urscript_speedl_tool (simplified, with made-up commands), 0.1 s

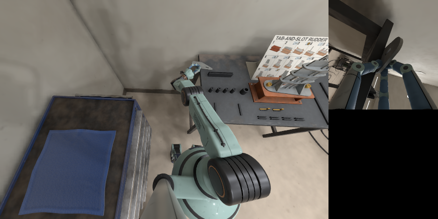R 290 735 684, 77 -8 64, -6 -100 -5, 1, tips 0 -10 145, 5 6 144, -5 6 144. Base. Camera 1500, 0 93 37, 100 0 0

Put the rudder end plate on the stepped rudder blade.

speedl(in_tool([0.000, 0.026, 0.003, 0.00, 0.00, 0.00]), a=5)
rq_move(216)
set_thumb([0.000, 0.000, 0.000])
set_index([0.000, 0.000, 0.000])
set_middle([0.000, 0.000, 0.000])
set_base([0.000, 0.000, 0.00])
